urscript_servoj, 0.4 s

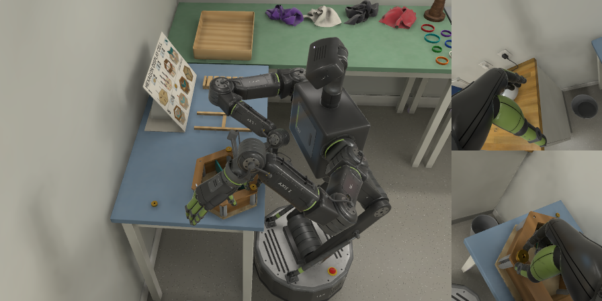R joints 97 3 -95 126 59 -97 113, 320 75 967, 0 0 -100, 99 17 0, 14, tips 16 25 125, 15 65 126, 7 45 69, -10 42 62, -22 41 56. L joints 125 50 -81 74 87 -97 23, 523 341 1286, -1 0 -100, -100 0 1, 96, tips 15 12 123, 21 -106 124, 4 -106 125, -13 -107 122, -28 -104 102. Torso joints 408. Base. Camera 621 955 2207, -15 -65 -75, -97 26 -3
servoj([1.6872, 0.0537, -1.6575, 2.1953, 1.0228, -1.6907, 1.9726]) # right
rq_move(217) # right
set_thumb([0.016, 0.025, 0.125]) # right
set_index([0.015, 0.065, 0.126]) # right
set_middle([0.007, 0.045, 0.069]) # right
set_ring([-0.010, 0.042, 0.062]) # right
set_little([-0.022, 0.041, 0.056]) # right
servoj([2.1759, 0.8749, -1.4102, 1.2853, 1.5113, -1.6981, 0.4027]) # left
rq_move(0) # left
set_thumb([0.015, 0.012, 0.123]) # left
set_index([0.021, -0.106, 0.124]) # left
set_middle([0.004, -0.106, 0.125]) # left
set_ring([-0.013, -0.107, 0.122]) # left
set_little([-0.028, -0.104, 0.102]) # left
set_torso([0.408])
set_base([0.000, 0.000, 0.0000])

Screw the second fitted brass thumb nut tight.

servoj([1.6868, 0.0542, -1.6570, 2.1940, 1.0238, -1.6905, 1.9722]) # right
rq_move(229) # right
set_thumb([-0.001, 0.030, 0.124]) # right
set_index([0.031, 0.060, 0.125]) # right
set_ring([-0.010, 0.042, 0.061]) # right
servoj([2.1755, 0.8741, -1.4104, 1.2845, 1.5111, -1.6979, 0.4028]) # left
set_base([0.000, 0.000, -0.0001])
